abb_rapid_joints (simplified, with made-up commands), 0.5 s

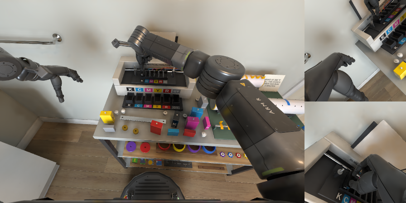R joints 88 -4 -84 50 51 -73 61, 647 58 156, 1 0 -100, 100 -6 1, 4, tips 14 33 125, 16 60 125, 6 44 75, -10 40 66, -22 39 60. L joints 42 73 -27 118 72 -75 22, 437 342 194, 0 0 -100, -97 25 -1, 96, tips 15 12 123, 21 -106 124, 4 -106 125, -13 -107 122, -28 -104 102. Torso joints 316. Base. Head 0 50. Camera 79 3 562, 62 0 -78, 0 -100 0
T_ROB_R: MoveAbsJ [87.8,-3.7,-83.6,49.6,50.9,-72.6,60.9], v10, fine, tool0;
T_ROB_R: g_MoveTo 3.7;
T_ROB_R: Set_thumb [14.5,33.0,124.6];
T_ROB_R: Set_index [15.7,59.6,125.0];
T_ROB_R: Set_middle [6.2,43.8,74.7];
T_ROB_R: Set_ring [-10.0,40.3,66.0];
T_ROB_R: Set_little [-21.6,39.2,59.6];
T_ROB_L: MoveAbsJ [42.3,73.4,-26.7,117.9,72.1,-74.6,21.6], v10, fine, tool0;
T_ROB_L: g_MoveTo 96.0;
T_ROB_L: Set_thumb [15.1,12.0,123.1];
T_ROB_L: Set_index [21.1,-105.7,124.2];
T_ROB_L: Set_middle [4.0,-106.2,125.3];
T_ROB_L: Set_ring [-12.5,-106.9,121.5];
T_ROB_L: Set_little [-28.1,-104.4,102.2];
Set_torso [316.4];
Set_base [0.0,0.0,0.0];
Set_head [0.0,50.0];

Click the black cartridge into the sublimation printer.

T_ROB_R: MoveAbsJ [86.1,-3.8,-84.6,48.8,50.3,-71.1,61.3], v30, fine, tool0;
T_ROB_R: g_MoveTo 4.9;
T_ROB_R: Set_thumb [15.5,32.5,123.8];
T_ROB_R: Set_index [15.0,60.8,125.3];
T_ROB_R: Set_middle [6.1,43.7,74.7];
T_ROB_R: Set_ring [-9.9,40.5,65.7];
T_ROB_R: Set_little [-21.4,39.5,59.3];
T_ROB_L: MoveAbsJ [42.6,73.1,-26.8,117.7,72.0,-74.8,21.4], v10, fine, tool0;
Set_base [0.2,0.0,0.0];
